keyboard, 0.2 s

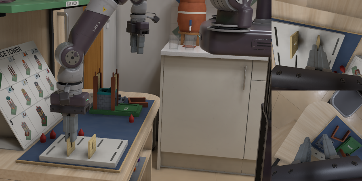R 11 259 1716, -1 100 0, 63 1 -78, 32. L -168 397 1039, 0 100 0, -98 0 18, 3. Base. Camera 467, 1 25 97, 100 -2 0

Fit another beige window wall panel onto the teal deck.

L> d1 w1 x3
